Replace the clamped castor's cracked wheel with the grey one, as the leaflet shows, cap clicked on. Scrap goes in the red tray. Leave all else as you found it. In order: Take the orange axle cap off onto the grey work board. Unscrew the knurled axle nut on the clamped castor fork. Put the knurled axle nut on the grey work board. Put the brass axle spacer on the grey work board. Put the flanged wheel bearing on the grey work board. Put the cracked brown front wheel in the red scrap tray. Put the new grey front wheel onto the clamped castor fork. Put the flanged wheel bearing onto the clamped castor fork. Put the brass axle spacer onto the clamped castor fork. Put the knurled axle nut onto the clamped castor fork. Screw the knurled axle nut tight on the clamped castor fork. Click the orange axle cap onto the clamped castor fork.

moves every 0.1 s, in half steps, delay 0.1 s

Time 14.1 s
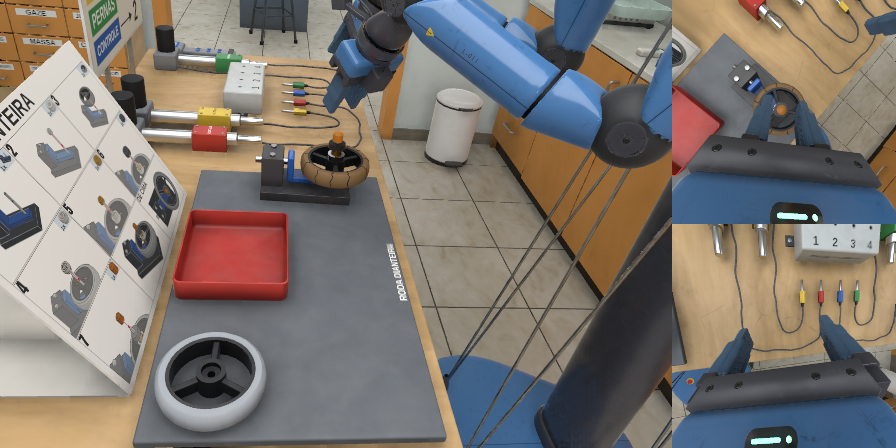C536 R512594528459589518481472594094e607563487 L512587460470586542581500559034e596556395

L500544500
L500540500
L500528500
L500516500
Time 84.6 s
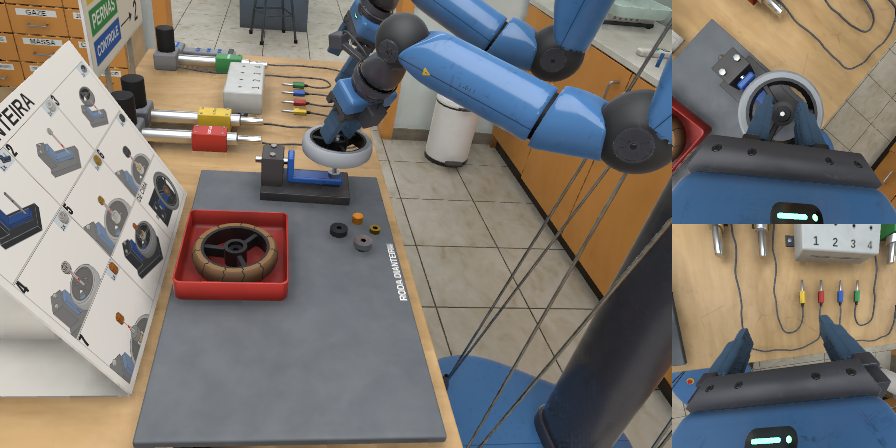C536 R512594527459589518481472594094e607563487 L512601462469585542581500559032e598557394

L497498495
L501498494
L505500495
L504500499
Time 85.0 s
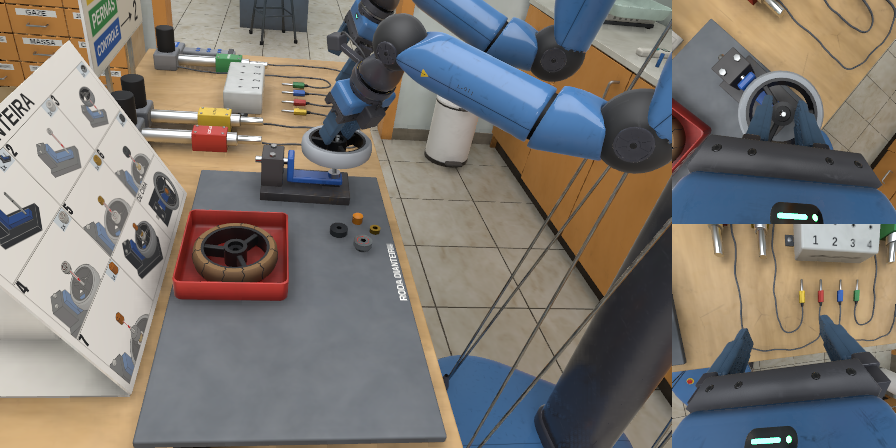C536 R513594528459589518482472594094e607563487 L512601461469585543581499559032e598557394

L500500502
hold
L500498502
hold
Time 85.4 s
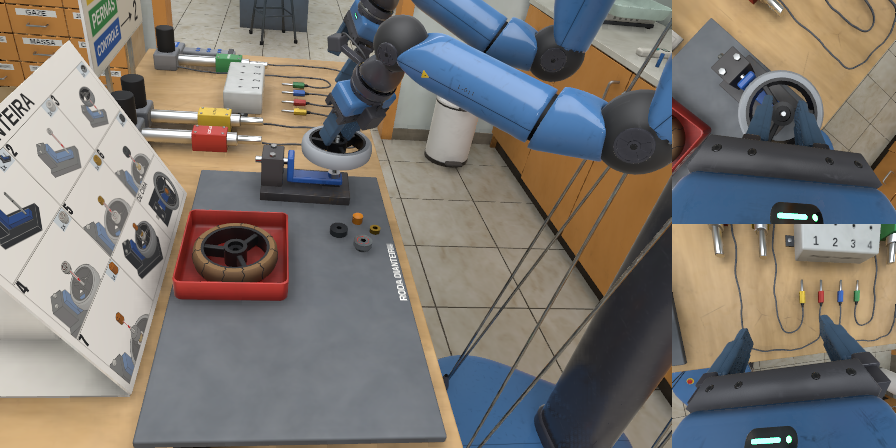C536 R512594528459589518481472594094e607563487 L512601461469585543581500559032e598557394

hold
L500516500
L500532500
L502534498
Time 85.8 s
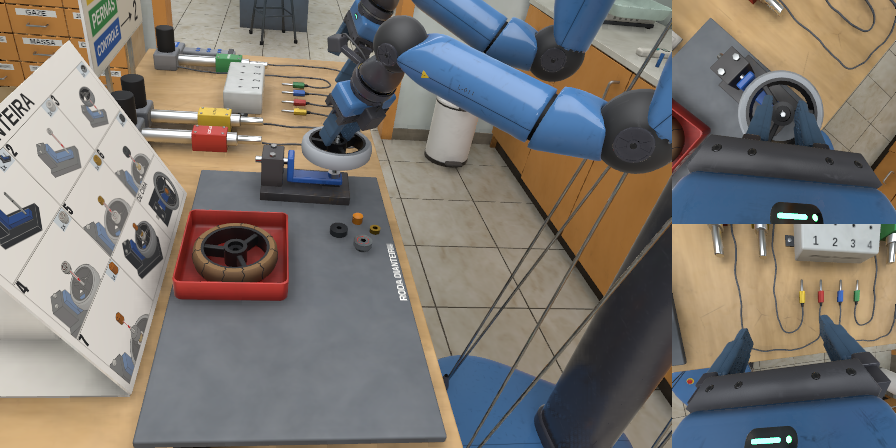C536 R512594528459589518481472594094e607563487 L512603462469585543581500559032e598557394

L502528500
L500524500
L500516500
hold
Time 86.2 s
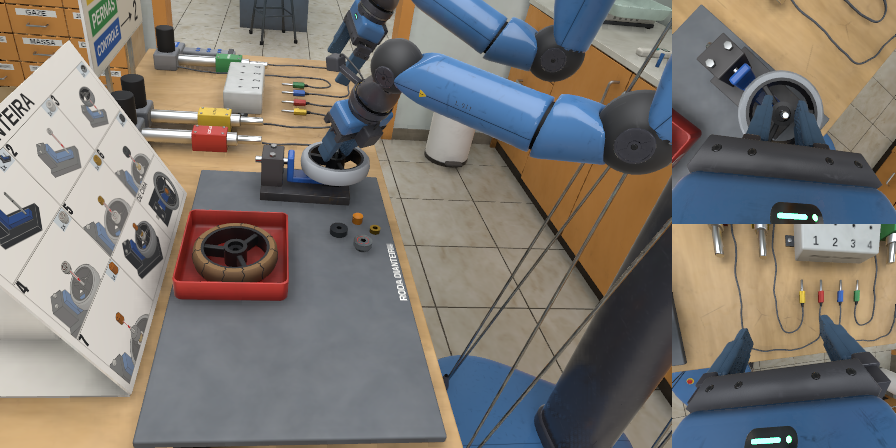C536 R512594528459589518481472594094e607563487 L512610462469585543581500559032e598557394

hold
L502502500500500500513
hold
hold
hold
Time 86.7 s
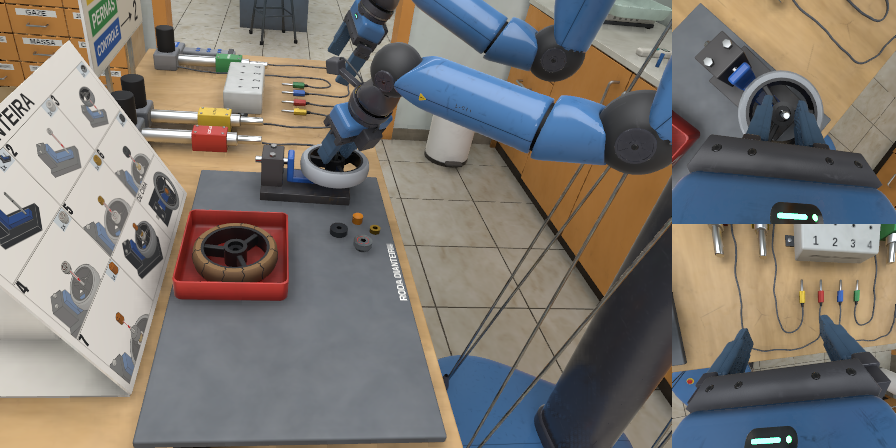C536 R512594528459589518481472594094e607563487 L512610462468585543581500559032e598557394

hold
hold
L500496500
L500482500
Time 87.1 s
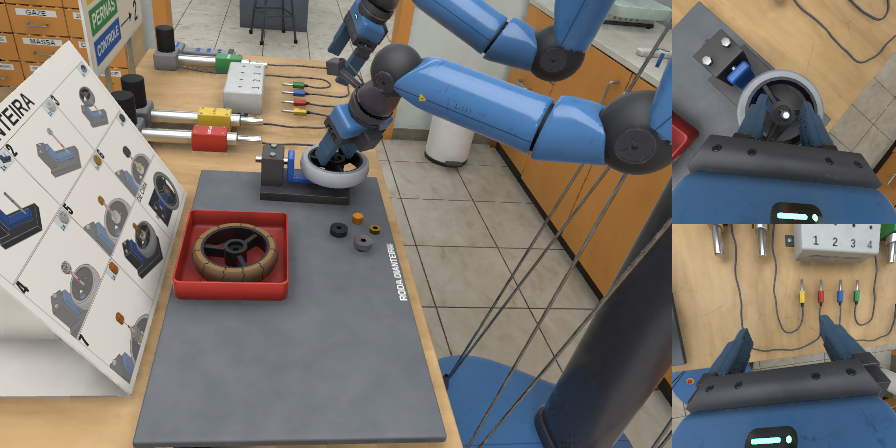C536 R512594528459589518481472594094e607563487 L512611461469585543581500559045e598557393

L500464500
L500442500
L501428494
L510442463498496498500
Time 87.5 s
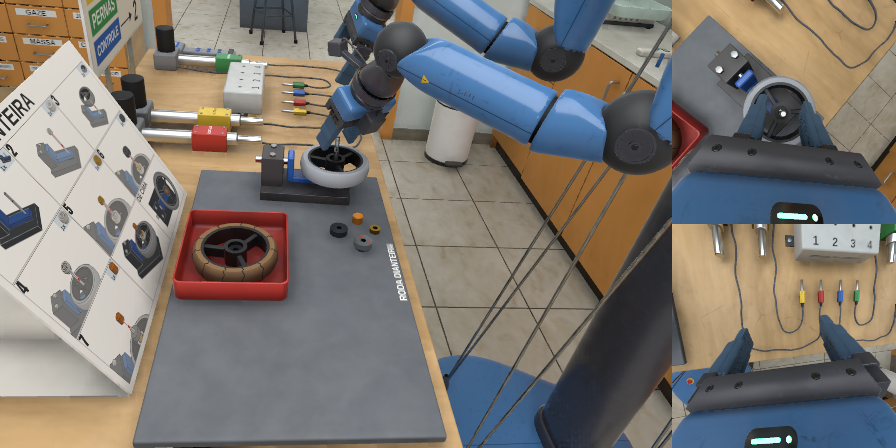C536 R512594528459589518481472594094e607563487 L512601461469585543581500559045e598557393

L522468430497490497500
L526486411497488497500
L527496406497490497500
L529508406497490497500
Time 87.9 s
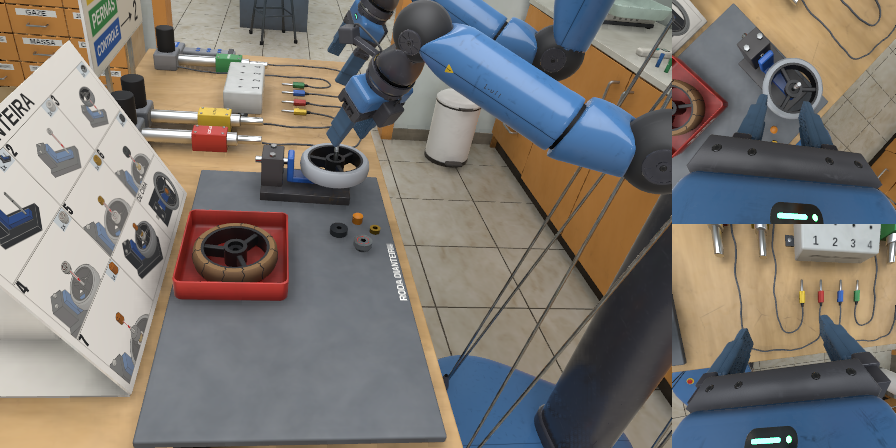C536 R512594528459589518481472594094e607563487 L517594446467586539576500564045e604560388

L527518408497488497500
L525538417495488497500
L520558430495488497500
L514576450498490498500
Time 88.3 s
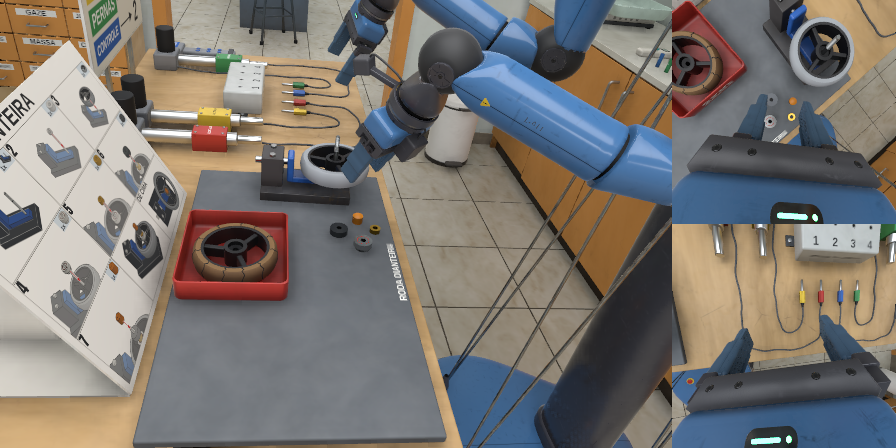C536 R512594528459589518481472594094e607563487 L522600427466588535571499571045e615563380

L509582465498490498500
L506568482498492498500
L503548493498494498500
L502526498
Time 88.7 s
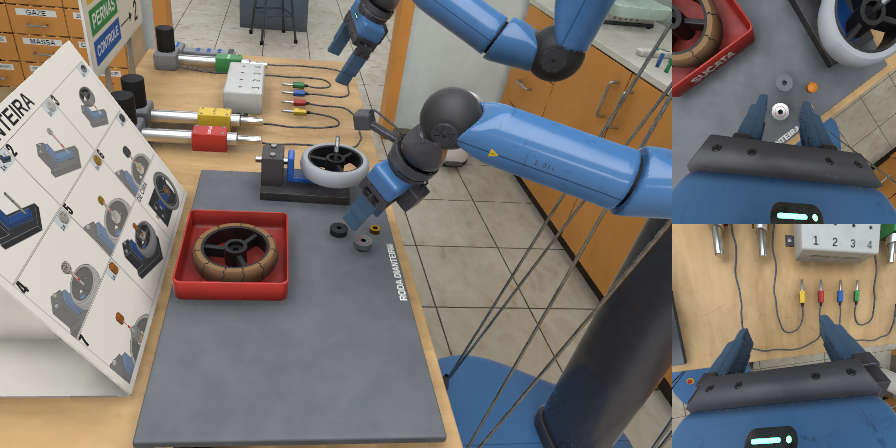C536 R512594528459589518481472594094e607563487 L524616421465589531566499575045e620564377

hold
hold
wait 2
L500518500
L500534500
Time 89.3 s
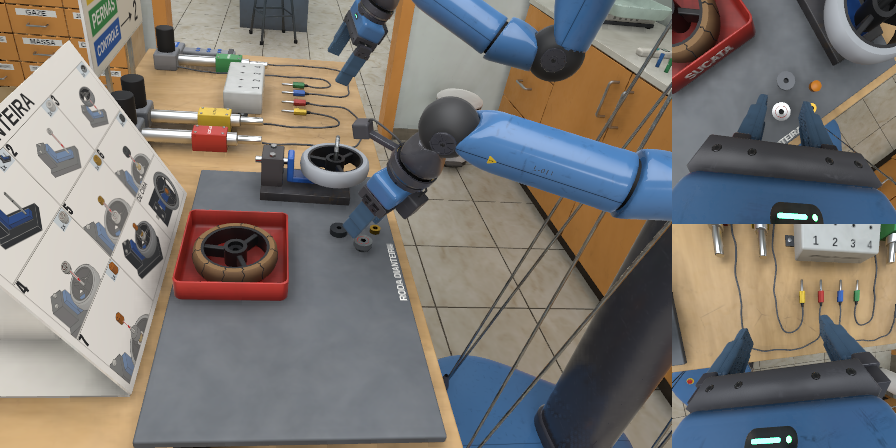C536 R512594528459589518481472594094e607563487 L524618421465589530565500576045e620564377

L500534500
L500524500
L500512500
hold
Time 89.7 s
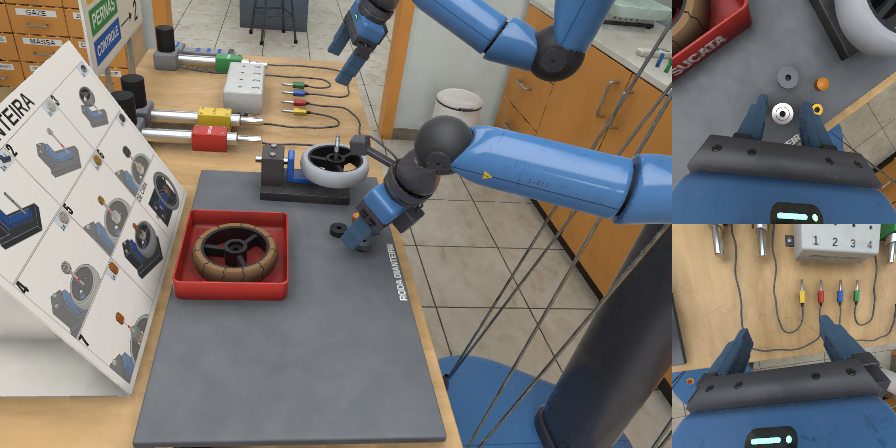C536 R512594528459589518481472594094e607563487 L524624421466589530565499576045e620564378

hold
L502500500500498500460
L502500500500498500460
L500500500500500500460
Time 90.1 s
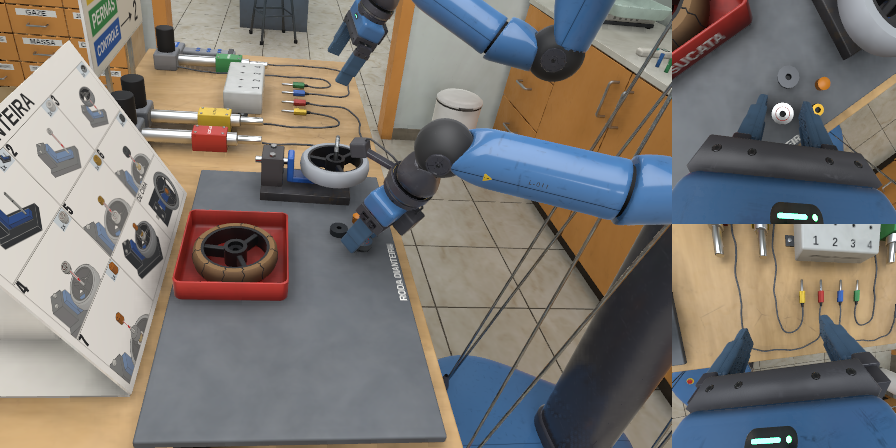C536 R512594528459589518481472594094e607563487 L524625421465589530565499576045e620564378

hold
L500500500500500500467
hold
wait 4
L500488500
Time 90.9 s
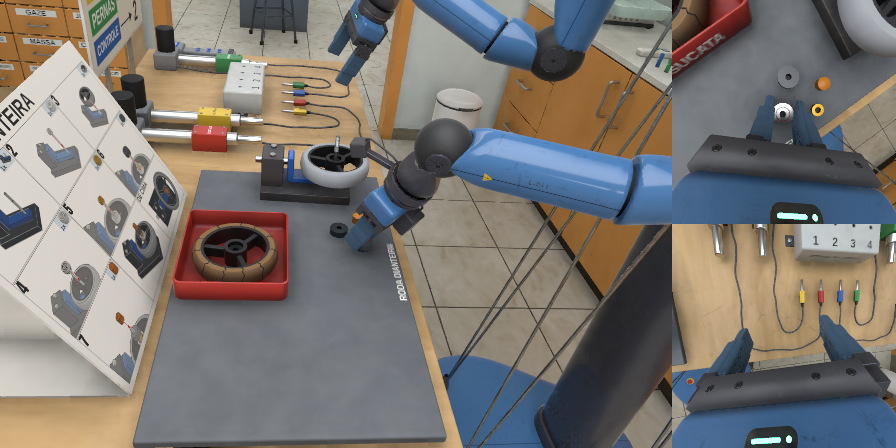C536 R512594528459589518481472594094e607563487 L524625421465589530565500576028e620564378

L500472500
L498446502500504500500
L500422508500508500500
L496406519500510500500
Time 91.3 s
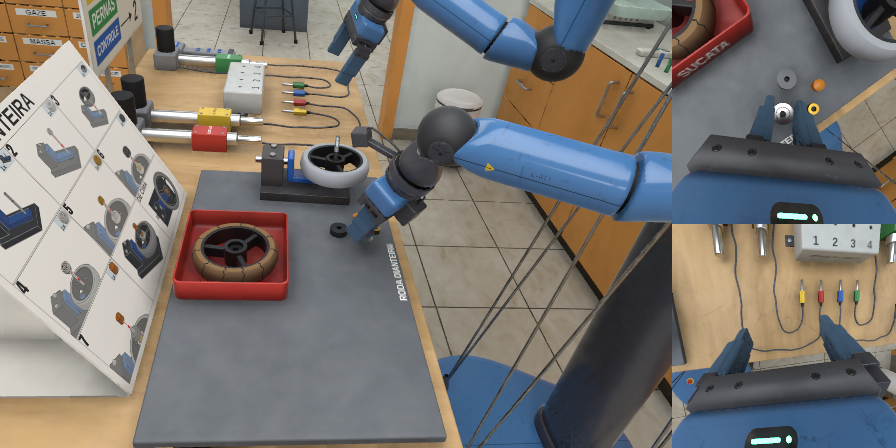C536 R512594528459589518481472594094e607563487 L524619421465589531566500575028e620564378

L491404533500512500500
L483416555500512500500
L477434574500512500500
L472458590500512500500
